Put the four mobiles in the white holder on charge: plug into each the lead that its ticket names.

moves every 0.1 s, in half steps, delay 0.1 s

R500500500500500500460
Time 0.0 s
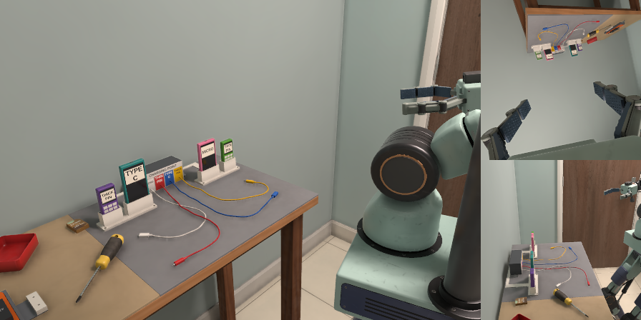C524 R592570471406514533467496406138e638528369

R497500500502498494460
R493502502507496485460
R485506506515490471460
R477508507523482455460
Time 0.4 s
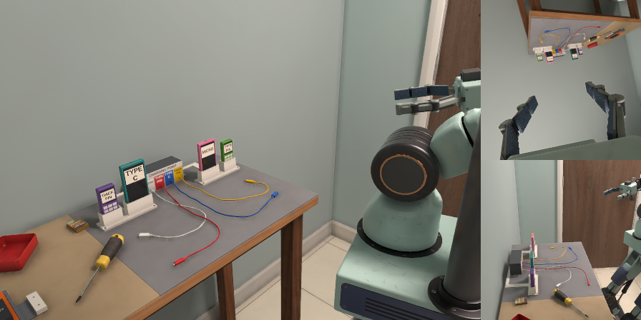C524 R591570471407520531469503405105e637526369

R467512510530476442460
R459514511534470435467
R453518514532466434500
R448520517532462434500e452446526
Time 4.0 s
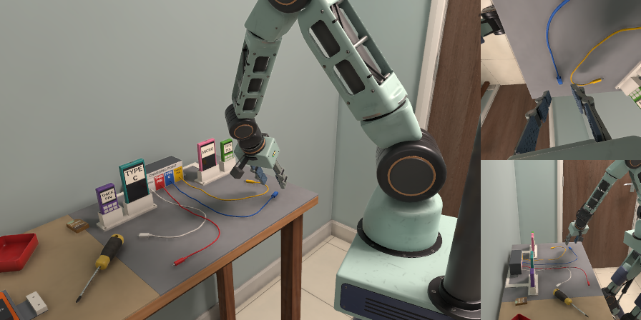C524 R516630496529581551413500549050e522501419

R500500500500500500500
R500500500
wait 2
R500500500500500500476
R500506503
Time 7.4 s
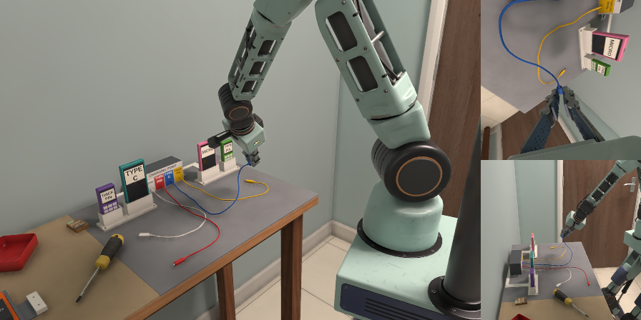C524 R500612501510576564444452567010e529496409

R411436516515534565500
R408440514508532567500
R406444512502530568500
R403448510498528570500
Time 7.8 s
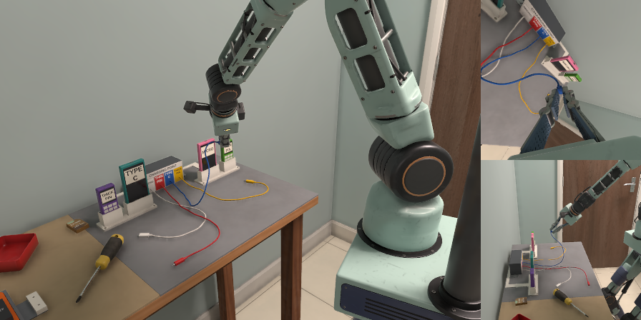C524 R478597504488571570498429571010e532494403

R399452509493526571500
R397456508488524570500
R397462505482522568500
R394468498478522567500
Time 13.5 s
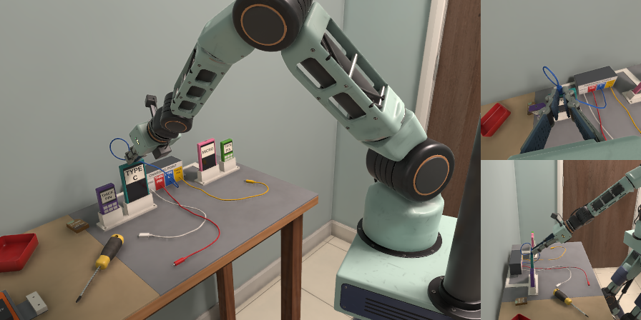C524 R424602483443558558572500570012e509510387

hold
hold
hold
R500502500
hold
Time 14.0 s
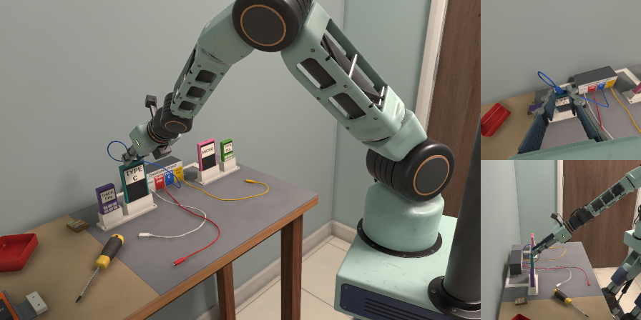C524 R424602482443558558572500570028e509510387

hold
hold
R504500498
R508498493
R511496486498502503500
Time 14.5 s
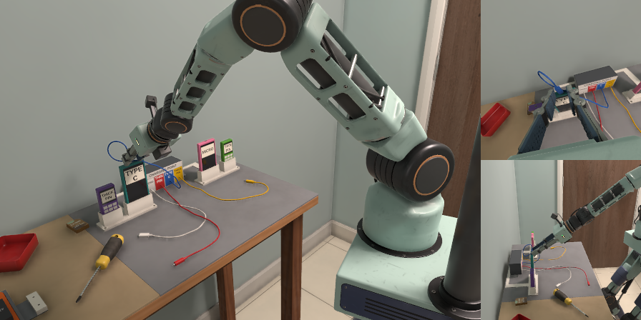C524 R425602482443558558572500570028e510510386

R516496480491506508500
R522496472479512517500
R523496467465518525500
R524502463451526533500
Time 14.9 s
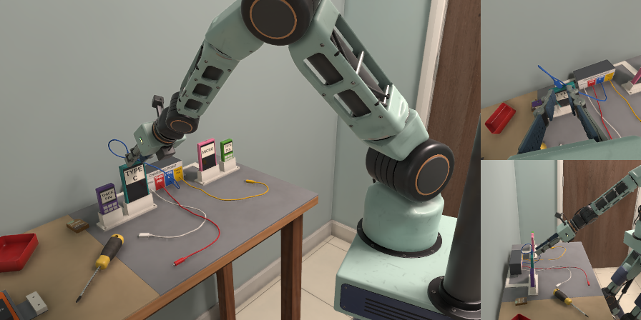C524 R428601478442559557575510566028e514507385

R524506463444532535522e553458555
R521510461440534534500e553462562
R517516460436536533500e551468571
R514522463435536530500
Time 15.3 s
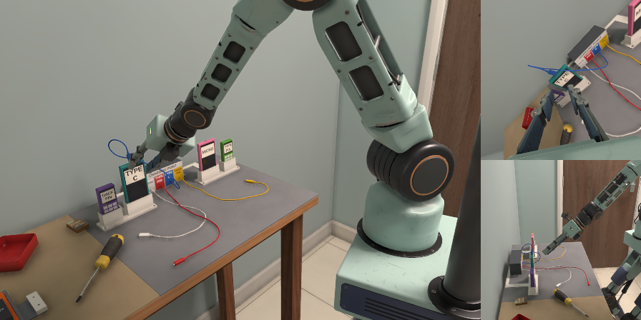C524 R433602470438564545578551535041e525498396

R513526462435538528500
R510528465433540523500
R506534467434542519500
R502536471434542516500
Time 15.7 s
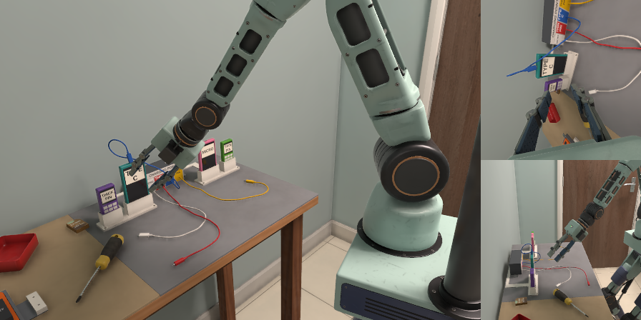C524 R436608462435569531567572482050e533494412

R501542473433544513500
R501540480433546511500
R499542482435546508500
R498542486438546504500
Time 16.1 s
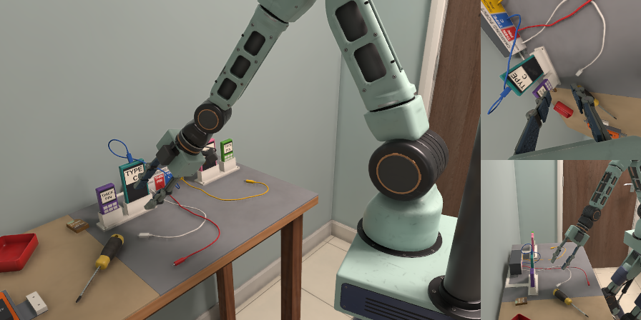C524 R437616457436574518545556430050e536497428

R499540489438548502500
R499536492443546498500
R499532494454538497500
R500526497467528497500
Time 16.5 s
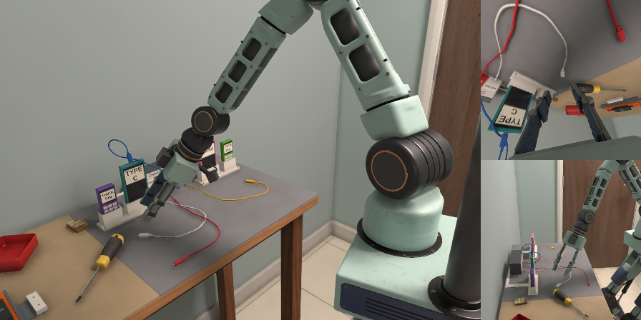C524 R437625455439579504510513401050e536505446

R501518498481516498500
R501510498491508498500
R498506499
R500504500
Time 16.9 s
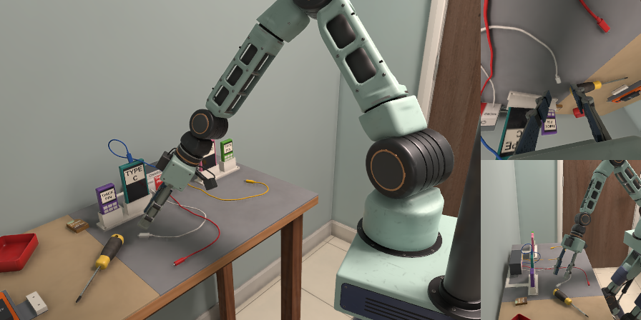C524 R437629454441581501498500400050e536507448

hold
hold
hold
hold
R497506500500500500476
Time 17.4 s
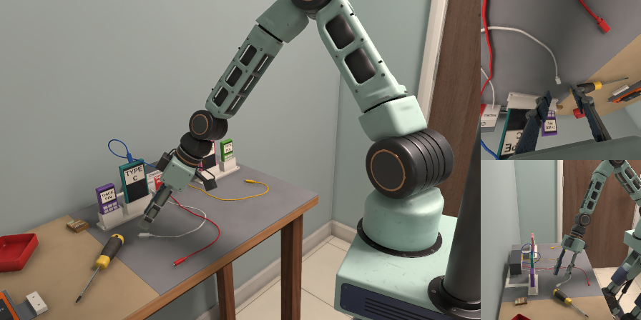C524 R437629454441581501499500400050e536507448

R494516501
R492526504
R492532504500502500500
R493534502
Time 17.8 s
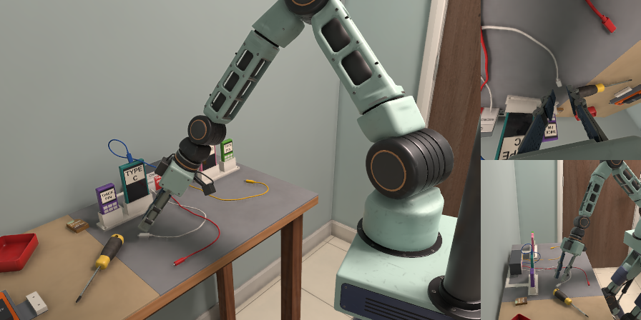C524 R435633455441581501498500400025e533509450

R493532502502502501490
R496524502
R498514499
hold
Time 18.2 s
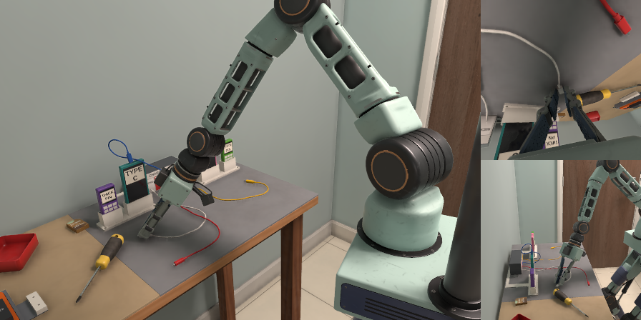C524 R434639455440580502497500400016e529514452

hold
R500500500500500500484
hold
hold
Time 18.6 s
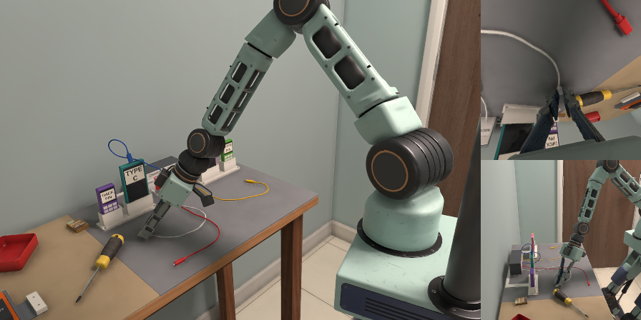C524 R434640455440580502497500400011e529514452

hold
hold
hold
hold
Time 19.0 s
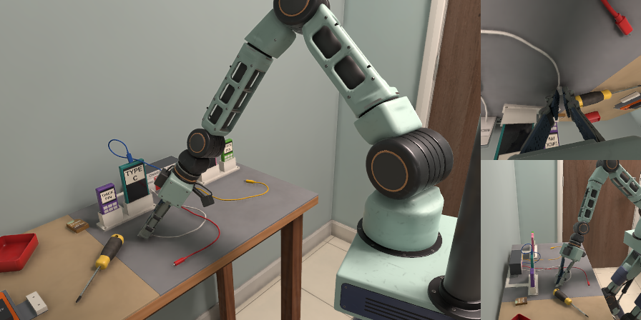C524 R434640455440580502497500400010e529514452

hold
R500492500
R502480501500498500500
R501464506507492501500
R501450511516484502500
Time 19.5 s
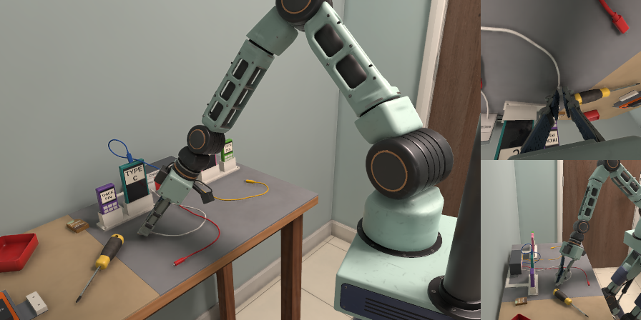C524 R434637455440580502498501400010e530513452

R502436520530472504500
R504426534543462504500
R505422545554454499500
R506424553560450499500
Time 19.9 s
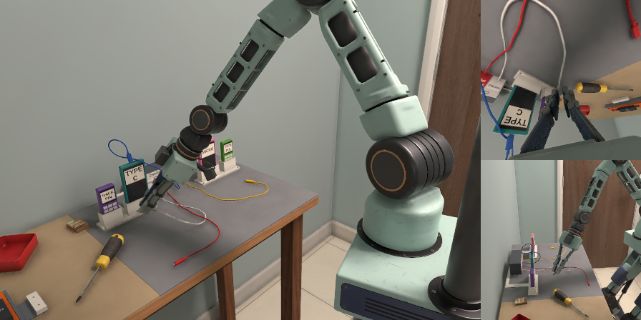C524 R435622461438578508521527406010e536505446

R507428562564450497500
R508432570566450494500
R507436575564452490500
R509442579564454487500
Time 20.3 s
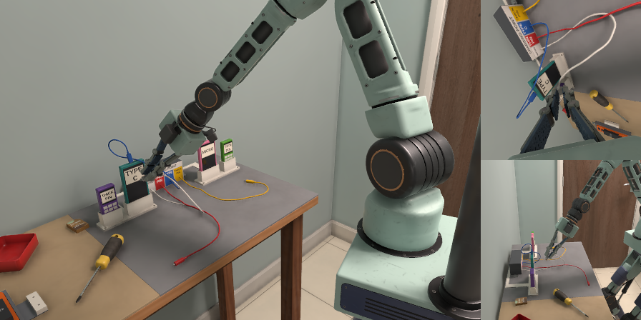C524 R437607475436574521553563443010e543498438

R511446580565454482500
R511448583566454481500
R514456585566458478500
R518462590565458475500
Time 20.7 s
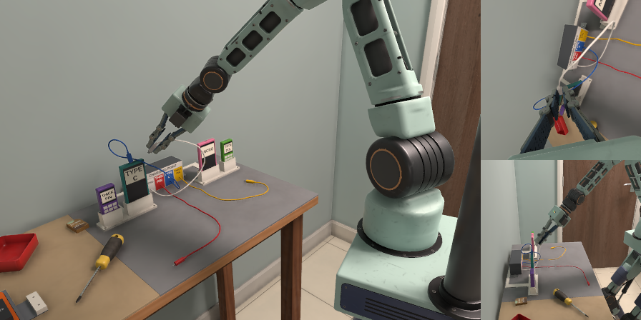C524 R439595492436569534573568499010e547496436

R519466589565460470500
R526474590563462468500
R528482578555468469500
R531490570547474473500
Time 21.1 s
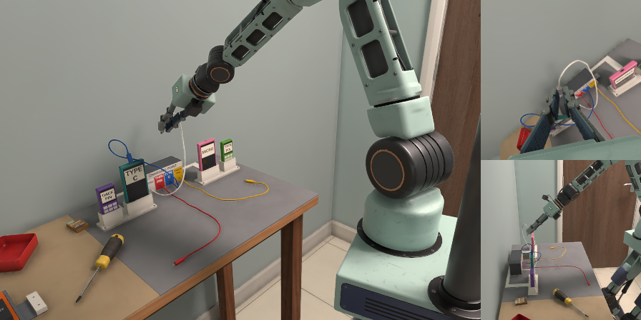C524 R444589512439564547578539549010e546496435

R540500565541478474500e460502471
R553510562535480475500e454504468
R563518555529484480500e460506476
R569526542517492488500e474506487
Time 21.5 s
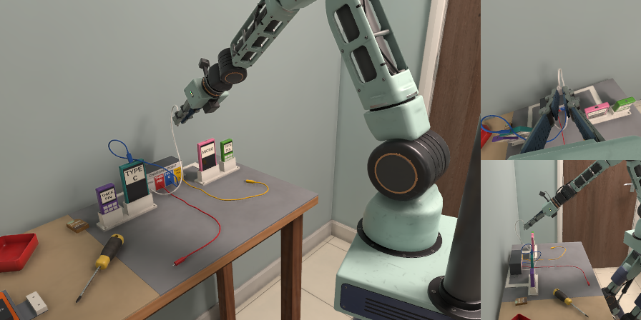C524 R454589525442561555572507569010e539497430

R569532526507500495500e485504496
R557536509e492504501
R543536501501502498500e490504503
R531532496
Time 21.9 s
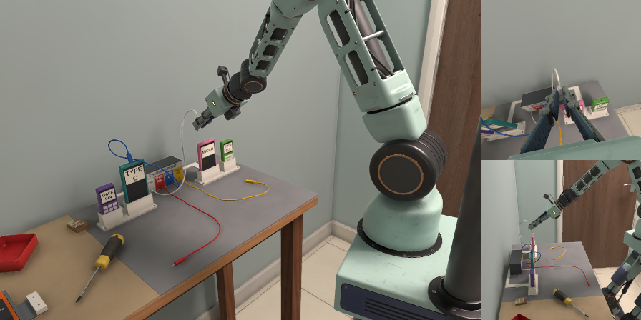C524 R468597529443560557571500570010e534498429

R519524495
R510514497
R503508500
R501504498
